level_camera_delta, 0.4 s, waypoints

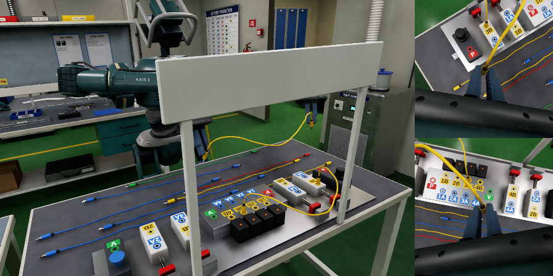R -24 308 692, 28 87 -42, -64 -16 -75, 10. L 375 311 937, -5 88 -48, -96 10 27, 10. Base. Camera 530, -2 36 93, 100 4 0

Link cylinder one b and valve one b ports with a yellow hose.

R580510436504522480490 L472510402490485514490 B500500500
